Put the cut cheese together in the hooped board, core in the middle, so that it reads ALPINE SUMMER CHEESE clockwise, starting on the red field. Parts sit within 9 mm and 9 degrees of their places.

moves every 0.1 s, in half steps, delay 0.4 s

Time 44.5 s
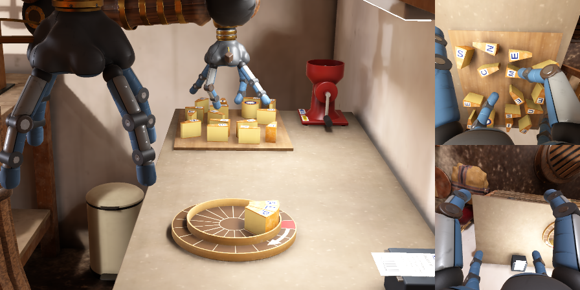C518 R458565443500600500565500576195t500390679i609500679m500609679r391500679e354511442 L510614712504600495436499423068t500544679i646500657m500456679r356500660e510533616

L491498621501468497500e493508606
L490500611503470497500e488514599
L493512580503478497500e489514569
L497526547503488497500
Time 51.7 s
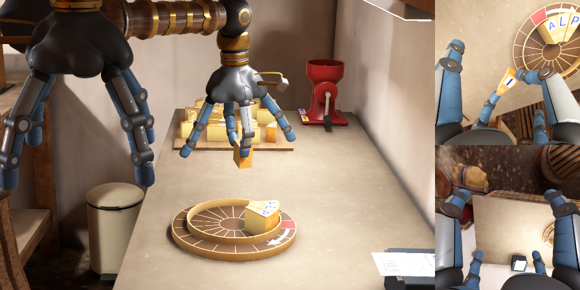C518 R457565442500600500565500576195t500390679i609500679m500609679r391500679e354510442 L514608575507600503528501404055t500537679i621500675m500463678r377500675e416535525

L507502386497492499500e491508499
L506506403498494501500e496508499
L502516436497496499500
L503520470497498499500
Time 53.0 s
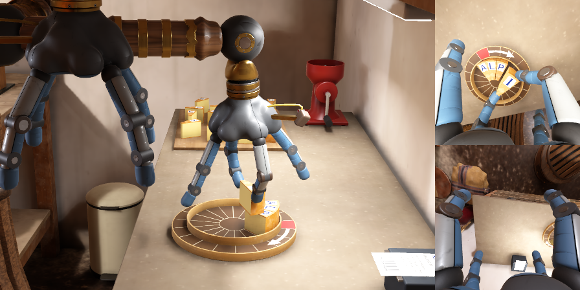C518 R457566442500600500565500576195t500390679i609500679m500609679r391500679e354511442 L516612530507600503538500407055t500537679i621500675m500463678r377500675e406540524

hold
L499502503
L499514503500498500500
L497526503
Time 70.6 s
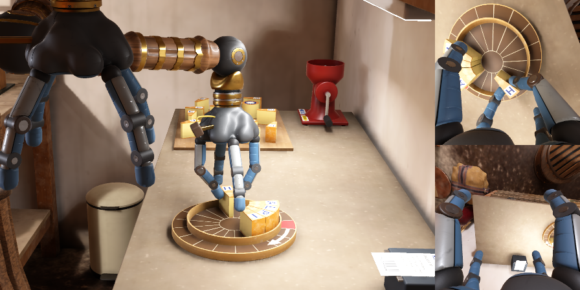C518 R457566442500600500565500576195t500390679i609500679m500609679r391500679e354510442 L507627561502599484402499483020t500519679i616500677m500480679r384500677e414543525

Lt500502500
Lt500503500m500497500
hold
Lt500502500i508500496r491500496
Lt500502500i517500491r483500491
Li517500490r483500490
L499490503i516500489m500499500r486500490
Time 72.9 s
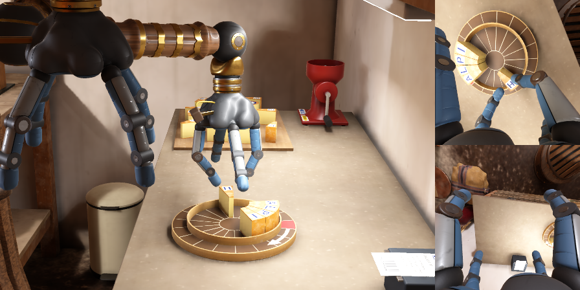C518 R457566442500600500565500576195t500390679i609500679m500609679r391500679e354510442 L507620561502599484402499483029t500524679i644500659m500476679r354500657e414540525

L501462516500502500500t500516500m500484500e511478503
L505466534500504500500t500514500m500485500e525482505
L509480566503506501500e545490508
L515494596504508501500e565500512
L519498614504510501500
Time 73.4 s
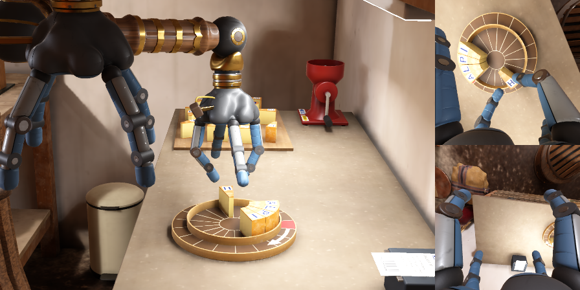C518 R457566442500600500565500576195t500390679i609500679m500609679r391500679e354510442 L507615561502599484401499483044t500533679i644500659m500469678r354500657e414536525

L520500624504510501500
L517502627504510501500
L518500625504510501500e598508535
L518500625506510500500e599504543
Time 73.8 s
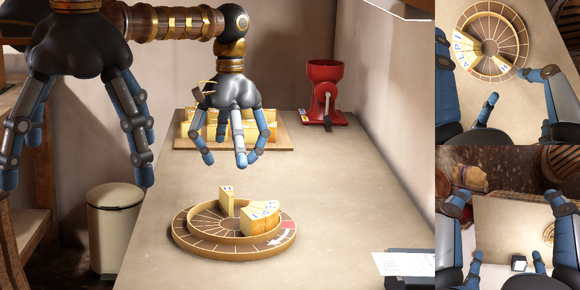C518 R457566442500600500565500576195t500390679i609500679m500609679r391500679e354510442 L510612577501599486401500489068t500544679i645500659m500457678r354500657e427535528

L518500625506510500500
L516500625506510500500
L518500625506510500500
L518500625506512498500e588510564
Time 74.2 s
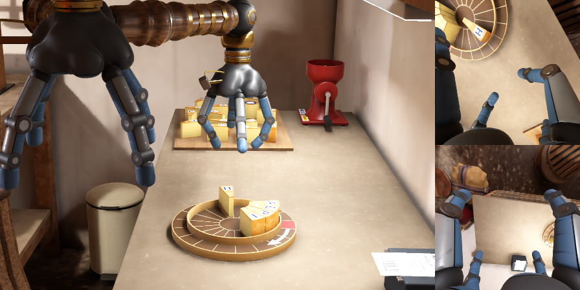C518 R457565442500600500565500576195t500390679i609500679m500609679r391500679e354510442 L514612605500599489400500497068t500544679i645500659m500456679r354500657e449536536

L518498625506512498500e587508572
L518498625506510498500e581510574
L518500625506510498500e577508580
L515502623506510498500e572514586
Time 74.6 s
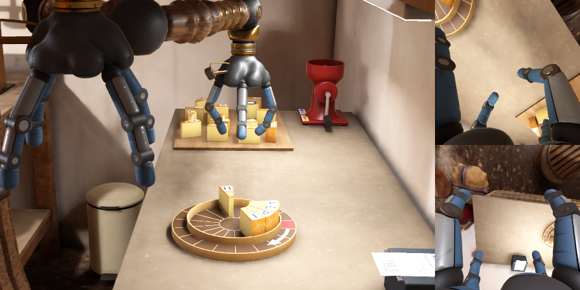C518 R458566443500600500565500576195t500390679i609500679m500609679r391500679e354510442 L518612632499600493400499505068t500544679i645500659m500456679r354500657e471538549

Re511508501 L517504621506510498500e564516584
Re511514501 L515526611506510498500e554524579
Re509510501 L512544593506508498500e541536567
L509540560e524530541
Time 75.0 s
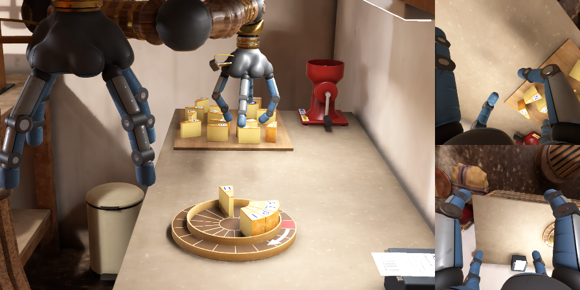C518 R458566443500600500565500576195t500390679i609500679m500609679r391500679e354510442 L522612660499600496401500514068t500544679i645500659m500456679r354500657e490540569

Re509504501 L503530528504502499500
L500514506
hold
L496500499
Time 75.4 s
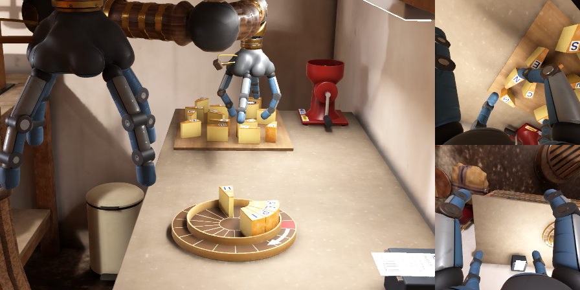C518 R458565443500600500565500576195t500390679i609500679m500609679r391500679e354511442 L525619683499600499402500521068t500544679i645500659m500456679r354500657e500545585

hold
hold
hold
L499496498
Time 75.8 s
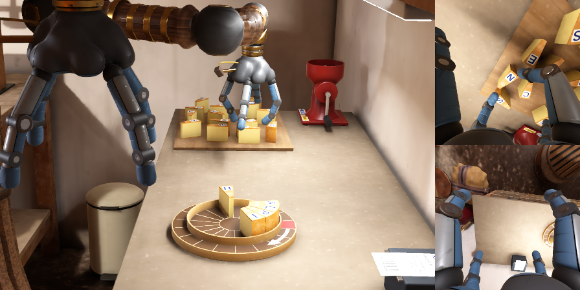C518 R458566443500600500565500576195t500390679i609500679m500609679r391500679e354511442 L526622685499600500402500522068t500544679i645500659m500456679r354500657e500546586

L499496496
hold
hold
hold
L498510501
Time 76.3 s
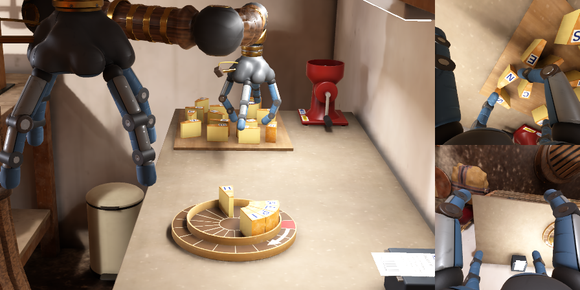C518 R458565443500600500565500576195t500390679i609500679m500609679r391500679e354511442 L526622685500600500402500522068t500544679i645500659m500456679r354500657e500545585

L498522501
L498526501
L498524501
L498518501
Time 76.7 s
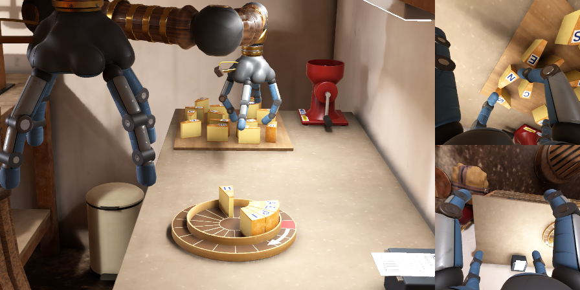C518 R458565443500600500565500576195t500390679i609500679m500609679r391500679e354511442 L526623685500600500402500522068t500544679i645500659m500456679r354500657e500546585

L498510501
hold
hold
hold
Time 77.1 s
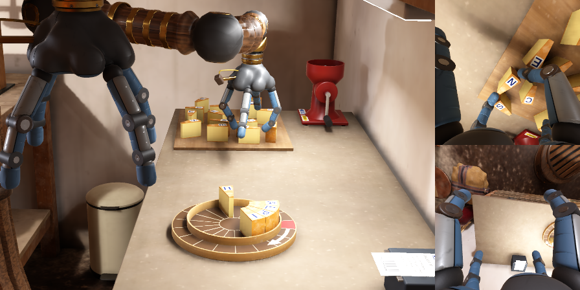C518 R458565443500600500565500576195t500390679i609500679m500609679r391500679e354511442 L526628685500600500402500522068t500544679i645500659m500456679r354500657e500550585

Lt500495500m500504500
hold
Lt500495500m500504500
Lt500495500m500504500
Lt500495500m500504500
Lt500499499m500501499
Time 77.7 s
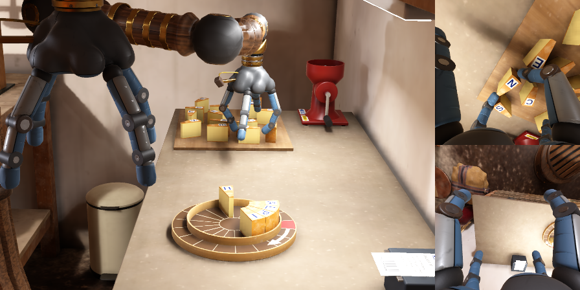C518 R458565443500600500565500576195t500390679i609500679m500609679r391500679e354511442 L526629685500600500402500522064t500541679i645500659m500458679r354500657e500550585

Lt500497498i499500500m500506498r503500502
Lt500494497i496500503m500511496r507500506
L498490501t500492497i492500506m500512496r508500506
L497474499t500492497i493500505r508500506
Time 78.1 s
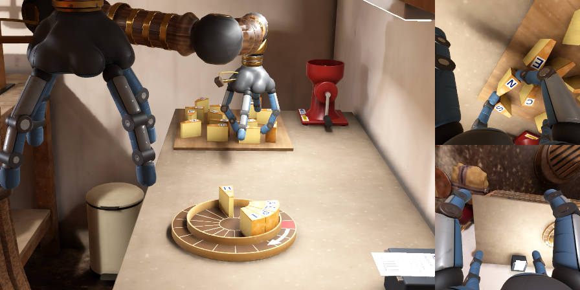C518 R458565443500600500565500576195t500390679i609500679m500609679r391500679e354511442 L526629685500600500402500522057t500537679i645500659m500460679r354500657e500550585

L497450499i496500503r508500506
L496426501t500492497i499500501r508500505
Re509504501 L496420495500498500500i501500499r508500505e497458492
L495432485500494500500i501500499r508500505e490458482
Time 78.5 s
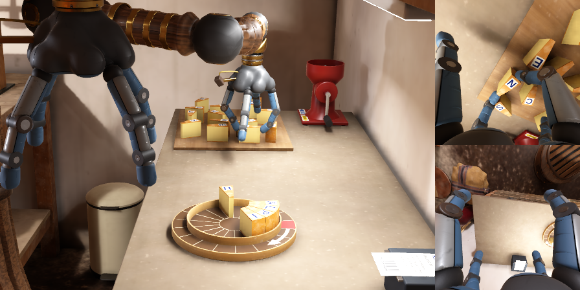C518 R458565443500600500565500576195t500390679i609500679m500609679r391500679e354511442 L526626685500600500402500522055t500537679i632500669m500462678r362500664e500549585

L494454458500484500500m500511496r508500505e479476461
L492478425500474500500i502500499r508500504
L489494396500464500500r509500504
L486500380498458501500r507500504
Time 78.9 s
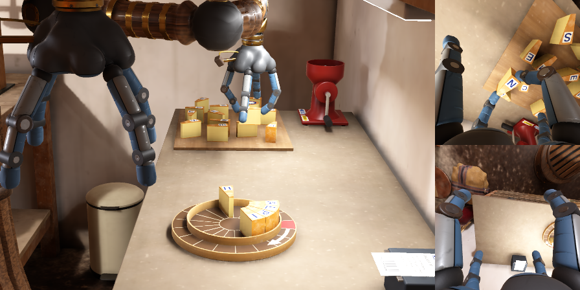C518 R458565443500600500565500576195t500390679i609500679m500609679r391500679e354511442 L526611683500600500402500520055t500537679i627500672m500462678r372500670e499540583

L486496374498454501500e419502402
L486498374500454500500e409502404
L486496374498454501500e408506412
L486496374498454501500e404504420
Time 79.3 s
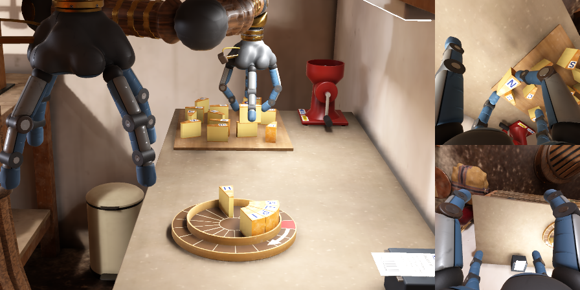C518 R458566443500600500565500576195t500390679i609500679m500609679r391500679e354510441 L524609662500600500400500493055t500537679i627500672m500462678r382500675e487541566

L486500376498456501500e402506427
L488500373498456501500e404508439
L488498375498454501500e407504448
L486500376498454501500e407504455
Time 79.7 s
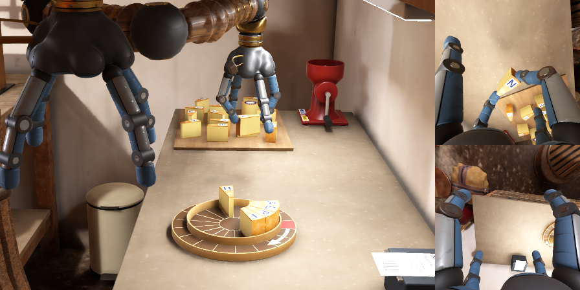C518 R458565443500600500565500576195t500390679i609500679m500609679r391500679e354511442 L521608634500600501409501458055t500537678i628500672m500462678r384500677e466541546

L488498375498454501500e409504461
L488498375498454501500e416506469
L488498375497454499500e420506474
L488498375497454499500e428504480
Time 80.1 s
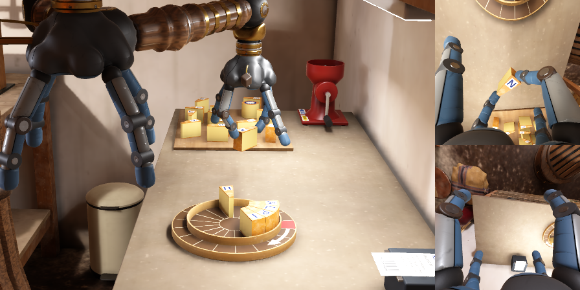C518 R458566442500600500565500576195t500390679i609500679m500609679r391500679e354511442 L519608605500600501429500429055t500537678i628500672m500462678r384500677e444542533

L488500375498456501500e434502484
L488500375498456501500e441502488
L489498377497454499500e449500492
L489498377497454499500e456500494
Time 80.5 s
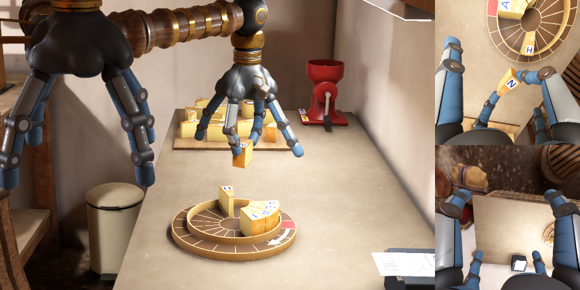C518 R457565442500600500565500576195t500390679i609500679m500609679r391500679e354511442 L516608577500600500459500409055t500537678i628500672m500462678r384500677e425543527

L489500384497456499500e467502496
L491502396497460499500e476502497
L495510422497470499500
L498520454497484499500
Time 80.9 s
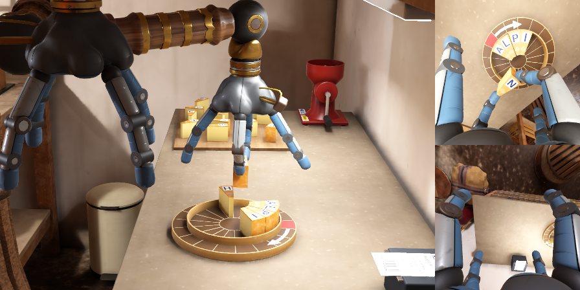C518 R457566442500600500565500576195t500390679i609500679m500609679r391500679e354511442 L513608548500600501492501400055t500537678i628500672m500462678r384500677e412543524

L499520484497492499500
hold
hold
hold
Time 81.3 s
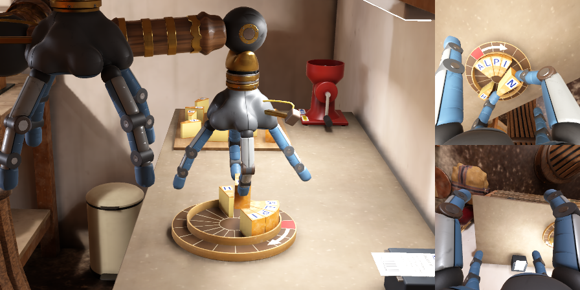C518 R457566442500600500565500576195t500390679i609500679m500609679r391500679e354511442 L512611530500600501515501401055t500537678i628500672m500462678r384500677e407545524

hold
hold
hold
L502500506
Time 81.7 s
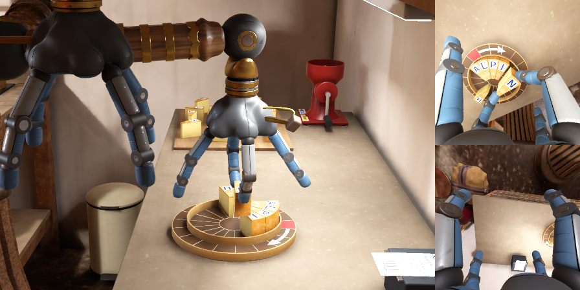C518 R457566442500600500565500576195t500390679i609500679m500609679r391500679e354511442 L512612529500600500517500401055t500537678i628500672m500462678r384500677e407546524

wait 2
L499498504
hold
L499500503
L499512503
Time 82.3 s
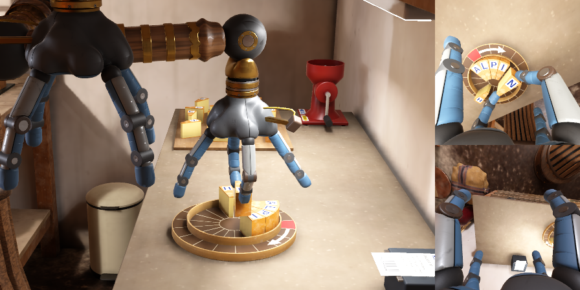C518 R457566442500600500565500576195t500390679i609500679m500609679r391500679e354511442 L512612530500600500517500401055t500537678i628500672m500462678r384500677e407546524

L496526501
L499534503
L501532502
L501530504e509512501
L501530504
L501526504
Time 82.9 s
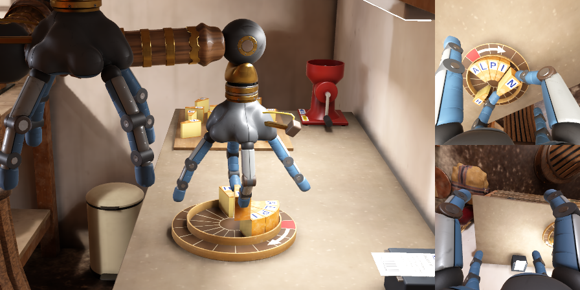C518 R457566442500600500565500576195t500390679i609500679m500609679r391500679e354511442 L511616529500600500517500401055t500537678i628500672m500462678r384500677e407549524

L503522503
L501514502
L501508502
L501504502
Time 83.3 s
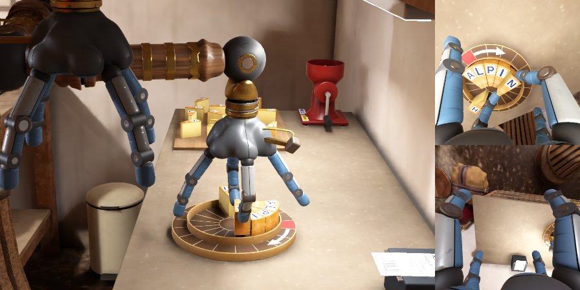C518 R457566442500600500565500576195t500390679i609500679m500609679r391500679e354511442 L512624529500600500517500401055t500537678i628500672m500462678r384500677e407552524

hold
hold
Lt500496499m500506498
Lt500499500i501500500m500501500
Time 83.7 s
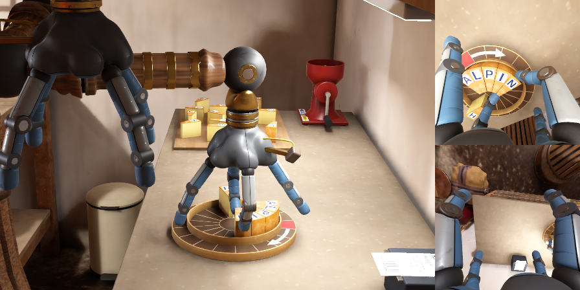C518 R457566442500600500565500576195t500390679i609500679m500609679r391500679e354511442 L512627529500600500517500401055t500537678i628500672m500462678r384500677e408554524

Lt500501500m500499500
Lt500502500m500498500
L499500504t500502500m500498500
Lt500503500i499500501m500497500
Lt500503500i500500501
Lt500503500i506500496r489500494
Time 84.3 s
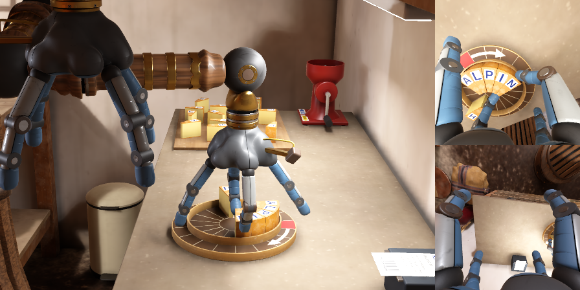C518 R457566442500600500565500576195t500390679i609500679m500609679r391500679e354511442 L512627529500600500517500401059t500538679i628500672m500460679r384500677e408554524

Lt500503500i508500494m500499500r483500491
Li514500489m500499500r477500486
L499490503i511500491r484500489
L499474503i508500493r490500492
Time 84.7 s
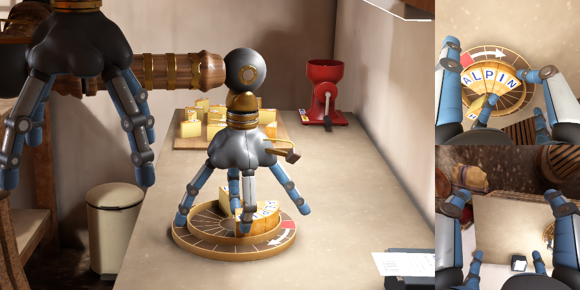C518 R457566442500600500565500576195t500390679i609500679m500609679r391500679e354511442 L512627530500600500517500401065t500542679i628500671m500457679r384500677e408554524

L499458504r495500496
L499444511500498500500i505500496r495500496e504472499
L498452532500490500500r495500496e504472499
L493476563500482500500i505500496r497500497
